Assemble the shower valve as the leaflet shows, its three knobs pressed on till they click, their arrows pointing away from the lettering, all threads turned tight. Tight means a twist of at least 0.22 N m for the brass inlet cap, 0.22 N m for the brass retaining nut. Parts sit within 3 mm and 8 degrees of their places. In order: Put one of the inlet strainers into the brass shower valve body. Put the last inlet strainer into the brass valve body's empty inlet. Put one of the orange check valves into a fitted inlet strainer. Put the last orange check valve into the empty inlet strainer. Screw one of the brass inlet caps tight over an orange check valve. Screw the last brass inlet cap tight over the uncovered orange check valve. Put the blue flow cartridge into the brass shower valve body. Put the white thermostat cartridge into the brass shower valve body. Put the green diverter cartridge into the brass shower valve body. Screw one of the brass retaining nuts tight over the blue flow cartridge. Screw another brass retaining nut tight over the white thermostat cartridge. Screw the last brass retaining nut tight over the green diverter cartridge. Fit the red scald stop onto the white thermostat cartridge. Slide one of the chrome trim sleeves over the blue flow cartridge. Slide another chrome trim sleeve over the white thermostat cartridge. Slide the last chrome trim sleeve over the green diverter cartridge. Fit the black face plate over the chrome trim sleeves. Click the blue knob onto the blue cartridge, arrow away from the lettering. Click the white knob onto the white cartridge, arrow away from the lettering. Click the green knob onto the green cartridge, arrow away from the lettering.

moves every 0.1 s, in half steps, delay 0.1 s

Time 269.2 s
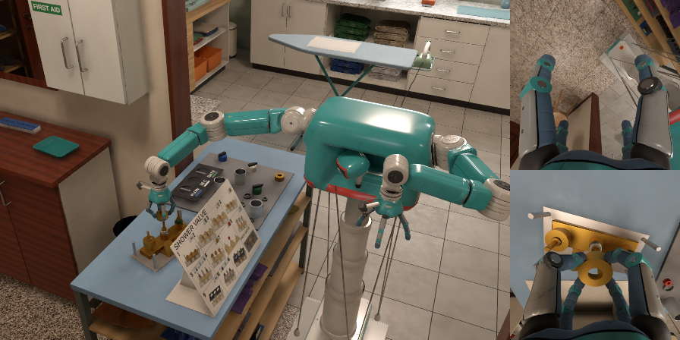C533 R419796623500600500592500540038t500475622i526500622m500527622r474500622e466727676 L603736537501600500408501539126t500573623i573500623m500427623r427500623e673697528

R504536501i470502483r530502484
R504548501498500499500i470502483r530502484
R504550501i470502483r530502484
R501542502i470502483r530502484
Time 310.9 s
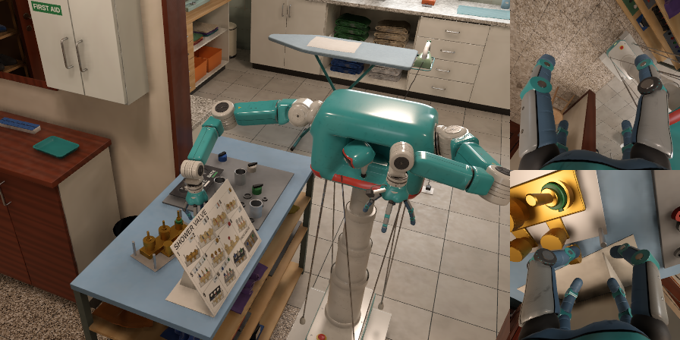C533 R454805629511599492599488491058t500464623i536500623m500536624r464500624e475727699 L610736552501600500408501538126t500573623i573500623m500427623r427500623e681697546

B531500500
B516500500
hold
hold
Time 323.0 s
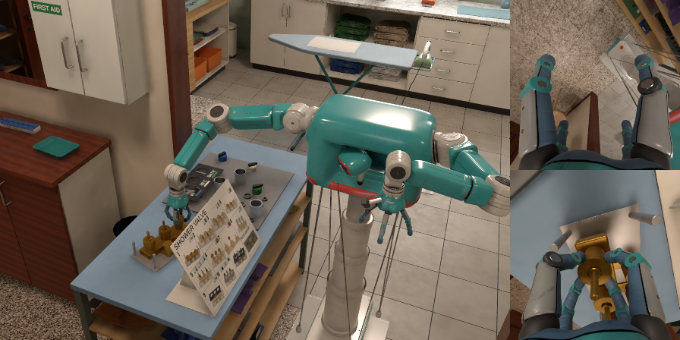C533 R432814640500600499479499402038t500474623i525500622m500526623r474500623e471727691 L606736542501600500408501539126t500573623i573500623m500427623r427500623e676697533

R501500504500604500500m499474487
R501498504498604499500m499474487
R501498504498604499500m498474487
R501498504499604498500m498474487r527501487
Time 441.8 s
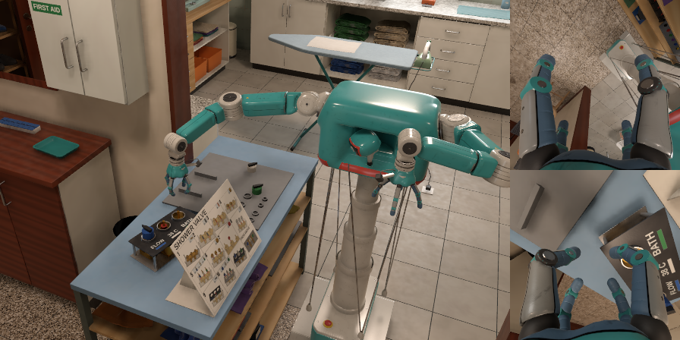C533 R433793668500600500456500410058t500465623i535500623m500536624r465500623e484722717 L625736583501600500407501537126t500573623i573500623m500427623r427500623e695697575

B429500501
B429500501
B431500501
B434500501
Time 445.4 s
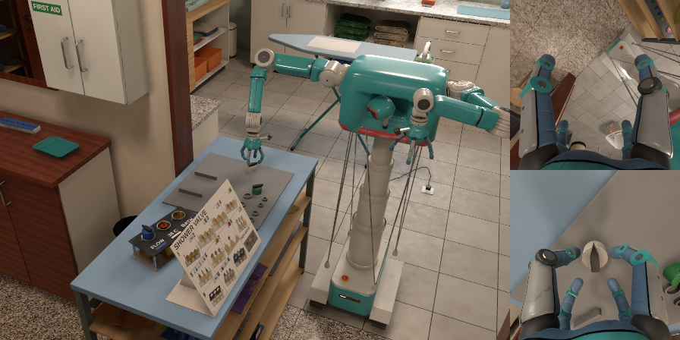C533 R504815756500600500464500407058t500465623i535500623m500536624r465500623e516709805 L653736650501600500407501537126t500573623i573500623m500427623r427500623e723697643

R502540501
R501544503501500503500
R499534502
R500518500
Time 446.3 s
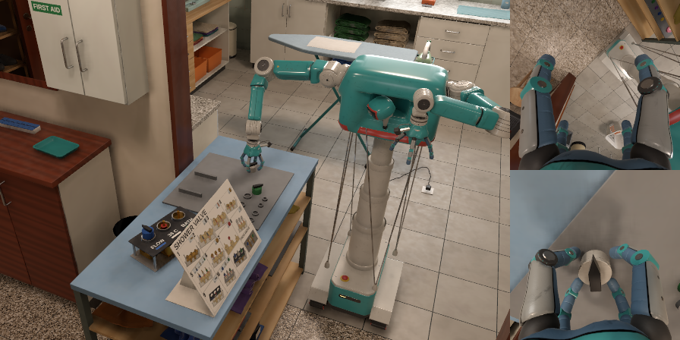C533 R504825756500600500464500407056t500466623i534500623m500535623r466500623e516720805 L653736650501600500407501537126t500573623i573500623m500427623r427500623e723697643

Rt500505500i495500500m500495500r504500500
Rt500505500i495500500m500496500r504500500
Rt500505500i495500500m500496500r504500500
Rt500505500i495500500m500496500r504500500
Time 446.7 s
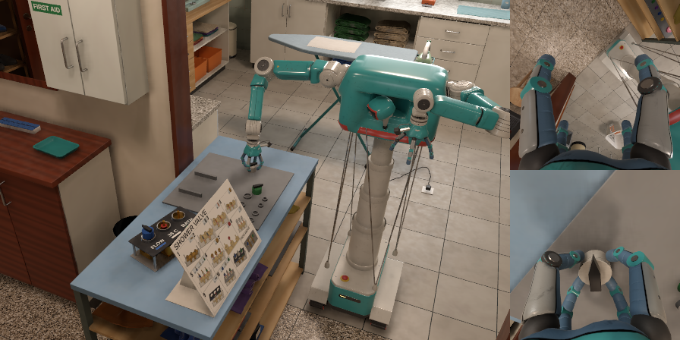C533 R504825756500600500464500407041t500473623i527500623m500528623r471500623e516720806 L653736650501600500407501537126t500573623i573500623m500427623r427500623e723697643

Rt500501500i495500500m500498500r504500500
Rt500502500i498500500r501500500
Rt500510496i486500494m500486495r513500495
Rt500519491i475500487m500475488r524500488
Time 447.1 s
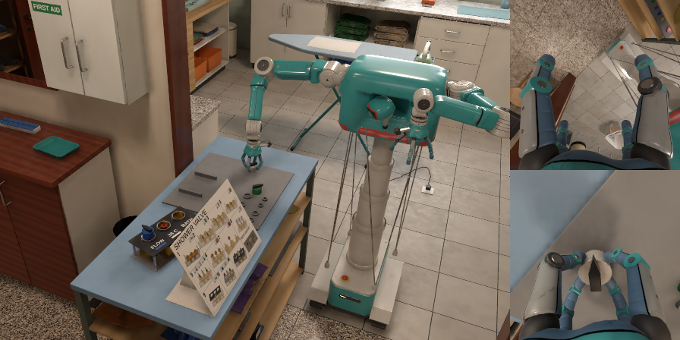C533 R504825756500600500464500407039t500475624i525500624m500527623r473500623e516720806 L653736650501600500407501537126t500573623i573500623m500427623r427500623e723697643

Rt500523488i469500482m500469483r531500483
Rr529500484
Rt500521489
hold
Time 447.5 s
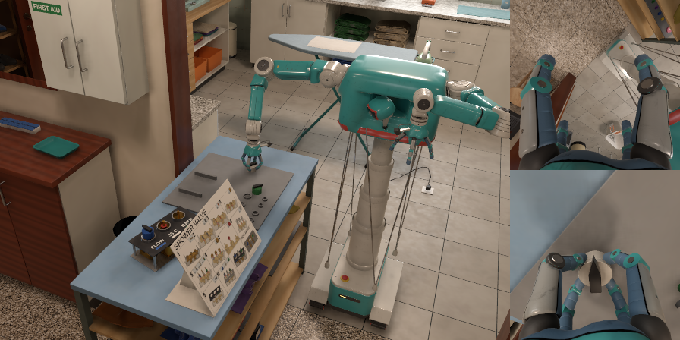C533 R504825756500600500464500407035t500477623i523500622m500525622r475500622e516720806 L653736650501600500407501537126t500573623i573500623m500427623r427500623e723697643

hold
R500476500500496500500
R493454496500488500500
R474448483500462500500
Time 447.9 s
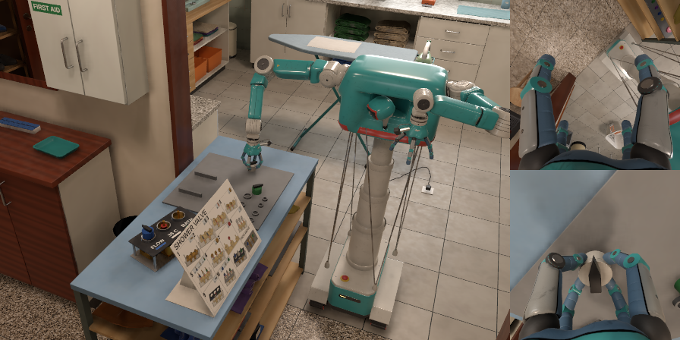C533 R503820756499600500468500405035t500477622i523500622m500525622r475500622e516715805 L652736650501600500407501537126t500573623i573500623m500427623r427500623e723697643

R455452471501434498500
R445454463501420498500
R442456460500416500500
R444460460500414500500
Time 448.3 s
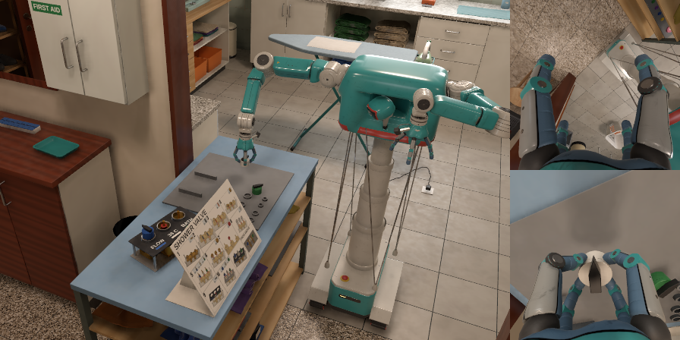C533 R494812749500600500514500401035t500477622i523500622m500525622r475500622e515713802 L652736650501600500407501537126t500573623i573500623m500427623r427500623e723697643

R444460460502414501500
R444460460502414501500
R442460460500414500500
R444462460500414500500
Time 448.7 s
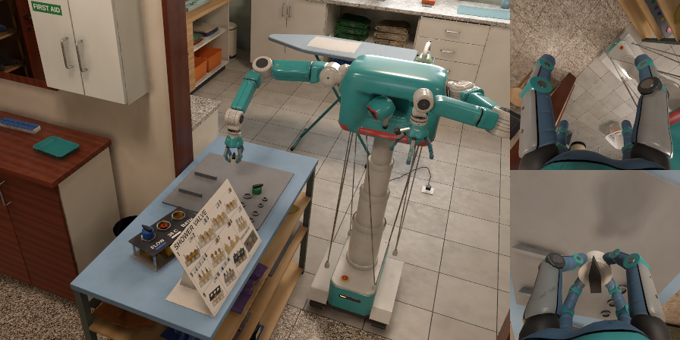C533 R481804740500600500570500429035t500477622i523500622m500525622r475500622e513717797 L652736650501600500407501537126t500573623i573500623m500427623r427500623e723697643

R445460463500414500500
R447462464500416500500
R450464465499422502500
R461472472501440503500
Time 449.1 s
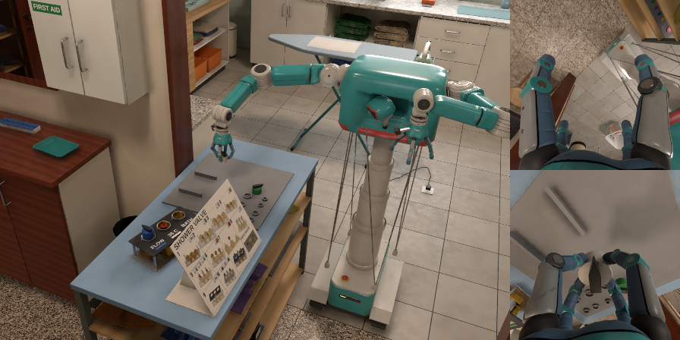C533 R469796731501600500599499484035t500477622i523500622m500525622r475500622e512722788 L653736650500600500407501537126t500573623i573500623m500427623r427500623e723697643

R474480483502460501500
R487488494500478500500
R496494501
hold
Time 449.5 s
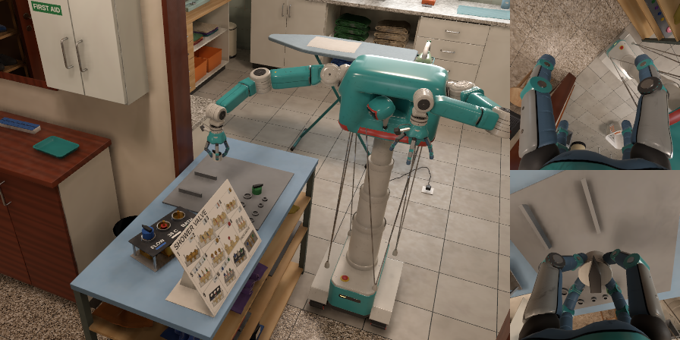C533 R464793728500600500599500510035t500477622i523500622m500525622r475500622e511723781 L652736650501600500407501537126t500573623i573500623m500427623r427500623e723697643

hold
hold
B504500500
B513500500
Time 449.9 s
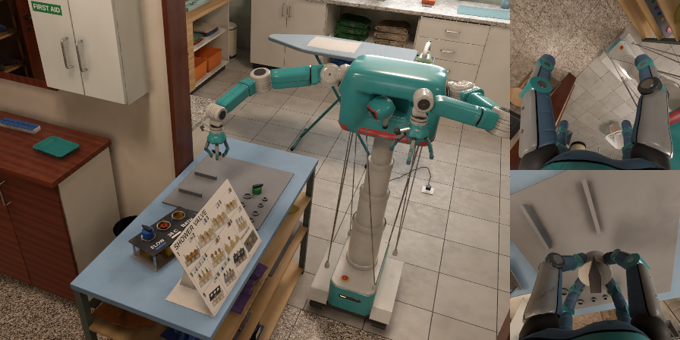C533 R464793728500600500599500510035t500477622i523500622m500525622r475500622e511723780 L652736650500600500407501537126t500573623i573500623m500427623r427500623e722697642

B522500500
B529500500
B537500500
B546500500
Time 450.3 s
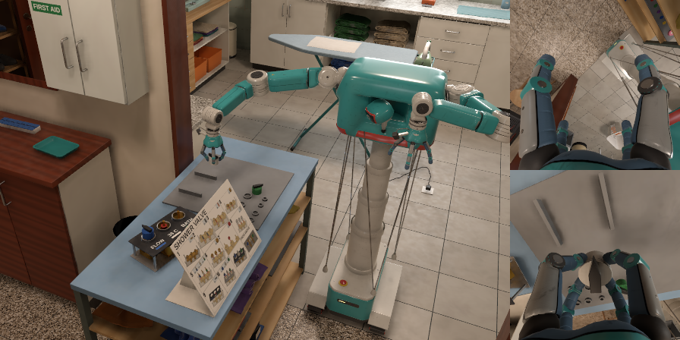C533 R459793716500600500599500510035t500477622i523500622m500525622r475500622e506723769 L648736638500600500407501537126t500573623i573500623m500427623r427500623e718697631

B553500500
B558500500
B562500500
B567500500
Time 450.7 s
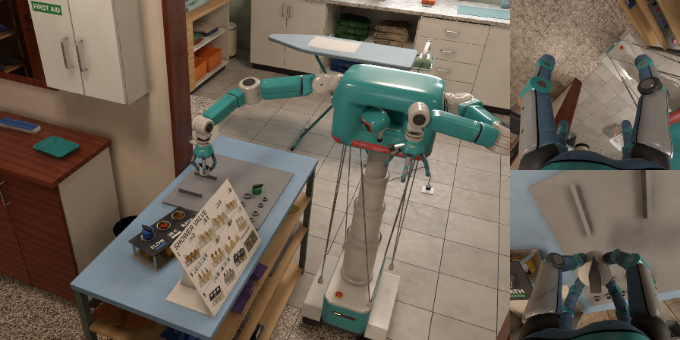C533 R451793696500600500599500510035t500477622i523500622m500525622r475500622e500723752 L640736618501600500407501537126t500573623i573500623m500427623r427500623e711697614

B570500499
B570500499
B570500499
B569500499
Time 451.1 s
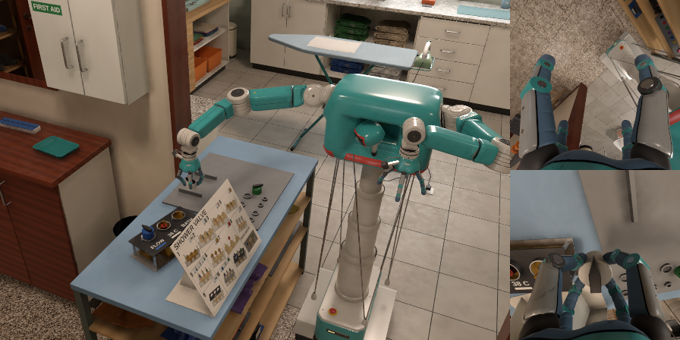C533 R439793664500600500599500510035t500477622i523500622m500525622r475500622e486723718 L627736587501600500407501537126t500573623i573500623m500427623r427500623e697697580

B566500499
B562500499
B557500499
B552500499
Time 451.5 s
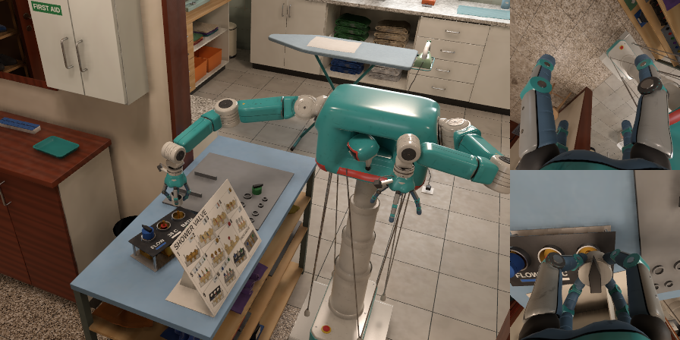C533 R429793639500600500599500510035t500477622i523500622m500525622r475500622e476723693 L617736562501600500407501537126t500573623i573500623m500427623r427500623e687697555

B545500499
B537500499
B529500500
B520500500
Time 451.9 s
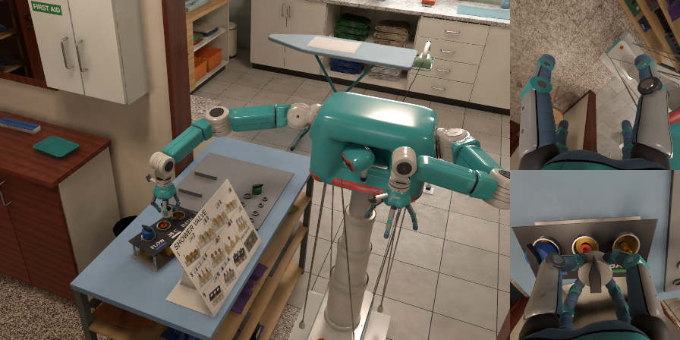C533 R422793624500600500600500510035t500477622i523500622m500525622r475500622e470723678 L611736546501600500407501537126t500573623i573500623m500427623r427500623e681697539

B511500500
hold
hold
hold
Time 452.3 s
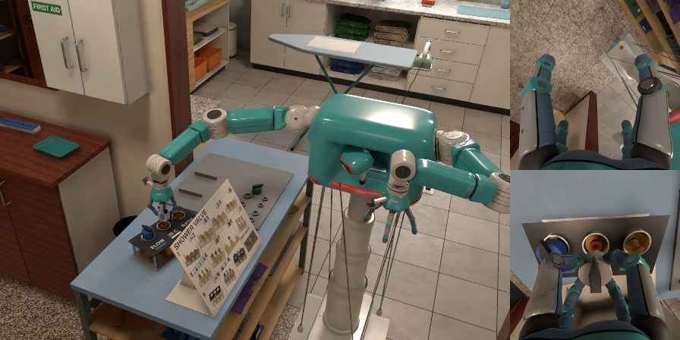C533 R421793622500600500600500510035t500477622i523500622m500525622r475500622e469723675 L610736544501600500407501537126t500573623i573500623m500427623r427500623e680697536

hold
hold
hold
hold
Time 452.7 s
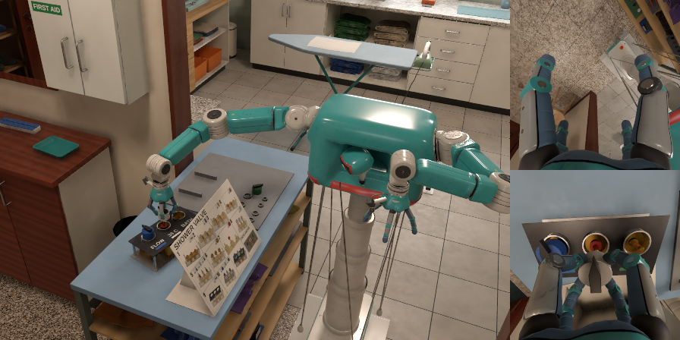C533 R421793622500600500600500510035t500477622i523500622m500525622r475500622e469723675 L610736544501600500407501537126t500573623i573500623m500427623r427500623e680697536

R495502509498502499500
R490508511498504499500
R492514510
R499516504
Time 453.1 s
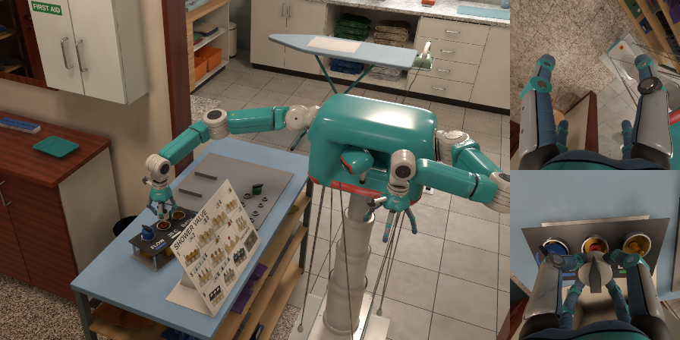C533 R420794623500600499600500508035t500477622i523500622m500525622r475500622e469724675 L610736544501600500407501537126t500573623i573500623m500427623r427500623e680697536

R501516503
R499516502
R499520502
R502520501
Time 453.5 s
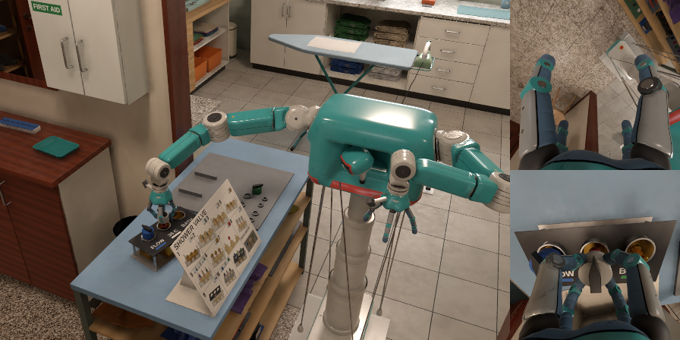C533 R420799624500600499600500508035t500477622i523500622m500525622r475500622e469727674 L610736544501600500407501537126t500573623i573500623m500427623r427500623e680697536

R502520501
R501520503
R501512503
hold
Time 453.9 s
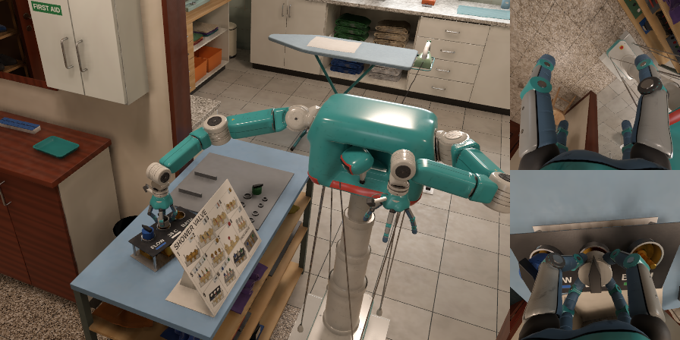C533 R420804624500600499600500508035t500477622i523500622m500525622r475500622e470730673 L610736544501600500407501537126t500573623i573500623m500427623r427500623e680697536

hold
R501508503t500524486i467500479m500467480r532500482
R501518503t500526484i465500476m500464477r535500479
R501526503i464500475r535500478
R501534503i464500476m500464477
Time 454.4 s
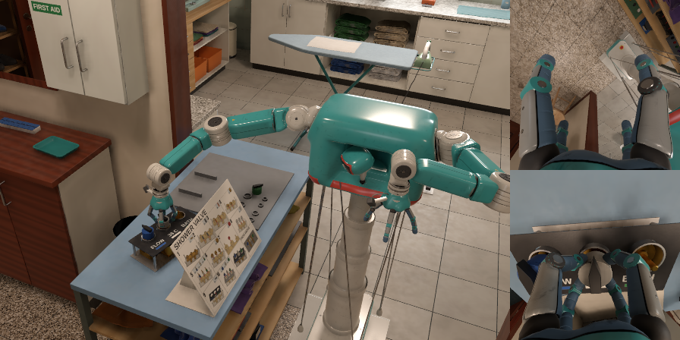C533 R420804624500600499600501508034t500478622i523500622m500525622r475500622e470730672 L610736544500600500407500537126t500573623i573500623m500427623r427500623e680697536

R501534503r535500477
R501530503r535500478
R501520503
R501510503
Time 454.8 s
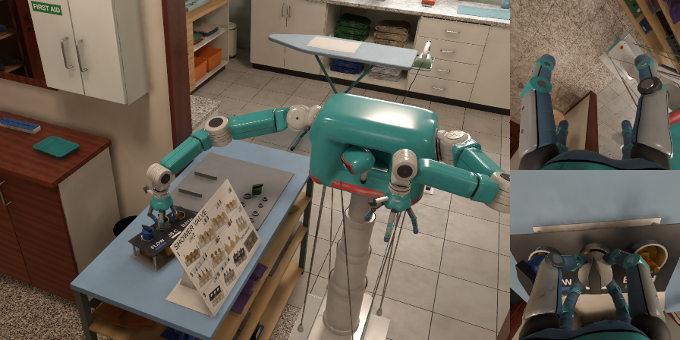C533 R420805624499600499600501508034t500478622i523500622m500525621r476500621e470731672 L611736544500600500407500537126t500573623i573500623m500427623r427500623e680697536

R501498503
R501490503
R501488503
hold
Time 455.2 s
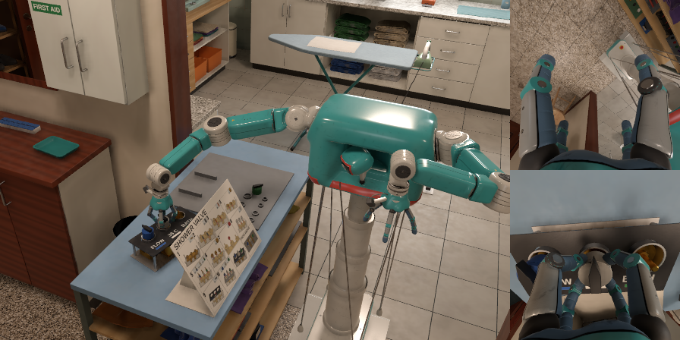C533 R420804624500600499600500508034t500478622i523500622m500525622r475500622e470730673 L610736544501600500407501537126t500573623i573500623m500427623r427500623e680697536

hold
Rt500514494i480500490m500480491r520500491
Rt500501500i499500500m500499500r501500500
Rt500499500i501500500m500501500r499500500
Rt500498500i502500500m500502500r498500500
Rt500497499i503500499m500503499r498500499
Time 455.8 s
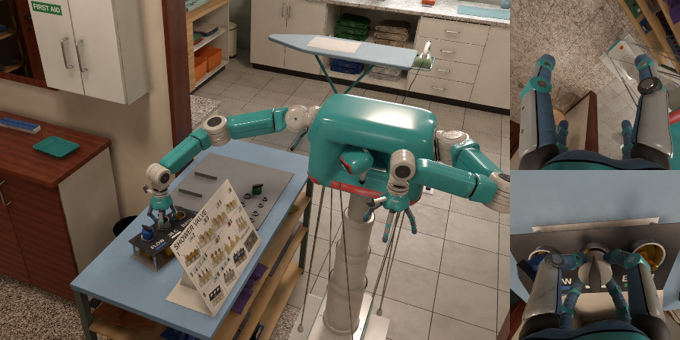C533 R420804624500600499600500508038t500475623i525500623m500527623r473500622e470730673 L610736544501600500407501537126t500573623i573500623m500427623r427500623e680697536

Rt500494500i507500500m500505500r495500500
Rt500493500i508500500m500506500r494500500
Ri505500501m500504501
Rm500502501r498500501
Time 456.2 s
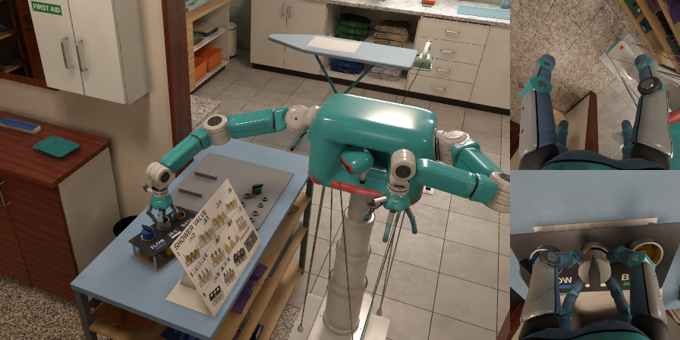C533 R420803624500600499600500508049t500469623i531500623m500532623r468500622e470729673 L610736544501600500407501537126t500573623i573500623m500427623r427500623e680697536

hold
R502498501500508500500t500498501i502500500m500501500r499500501
R502494501500522500500r499500500
R502490501500542500500m500501500
